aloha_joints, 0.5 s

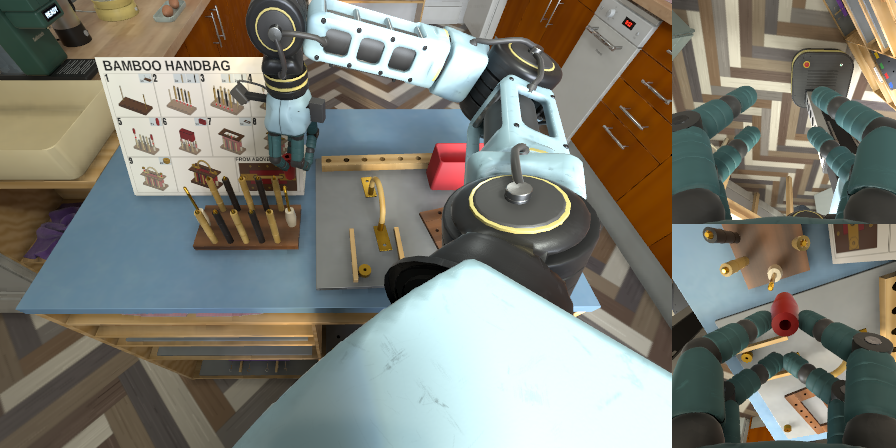R joints 72 76 -59 118 -88 104 -73, 406 -323 203, 1 0 -100, 40 -91 1, 15, tips 18 -15 131, 19 17 131, -19 6 128, -19 -7 128. L joints 155 67 -118 116 -54 109 -41, 344 280 369, 0 0 -100, 0 -100 0, 40, tips 19 28 131, 19 -28 131, -19 -28 131, -19 28 131. Torso joints 755. Base. Head -51 54. Camera 100 -56 566, 37 -45 -81, -77 -63 0
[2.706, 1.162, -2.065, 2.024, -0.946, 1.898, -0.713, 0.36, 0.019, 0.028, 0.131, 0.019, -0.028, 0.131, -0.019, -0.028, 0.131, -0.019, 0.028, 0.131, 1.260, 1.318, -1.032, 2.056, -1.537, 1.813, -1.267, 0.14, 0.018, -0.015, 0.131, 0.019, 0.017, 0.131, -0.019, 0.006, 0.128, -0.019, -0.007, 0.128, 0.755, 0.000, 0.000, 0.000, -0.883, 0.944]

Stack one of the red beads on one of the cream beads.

[2.707, 1.163, -2.065, 2.023, -0.945, 1.899, -0.713, 0.36, 0.019, 0.028, 0.131, 0.019, -0.028, 0.132, -0.019, -0.028, 0.132, -0.019, 0.028, 0.132, 1.271, 1.264, -1.048, 2.045, -1.543, 1.817, -1.248, 0.00, 0.018, -0.005, 0.127, 0.018, 0.001, 0.125, -0.019, 0.001, 0.125, -0.019, -0.003, 0.125, 0.755, 0.000, 0.000, 0.000, -0.882, 0.944]
